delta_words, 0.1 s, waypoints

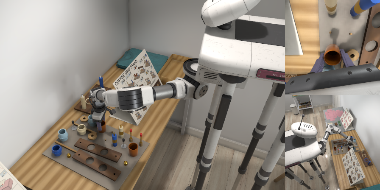R -216 1074 1031, 1 100 0, -20 1 -98, 49. Base. Camera 1126, 1 64 77, 100 -1 0

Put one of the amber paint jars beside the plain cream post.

R left 7 up 72 away 6 tipaway 0 close 5 B500500500
